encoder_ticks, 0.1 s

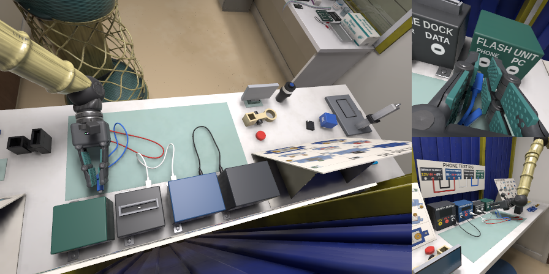R joints 129 31 13 123 -154 -75 -30, 756 -405 865, 76 -52 -38, -56 -83 0, 15. Torso joints 570. Base. Camera 980 -389 1426, -17 45 -88, 73 65 20
3510,2406,2193,3452,293,1198,1702,15,570,0,0,2048

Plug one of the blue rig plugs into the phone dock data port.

3496,2378,2218,3433,324,1197,1697,8,569,0,0,2048
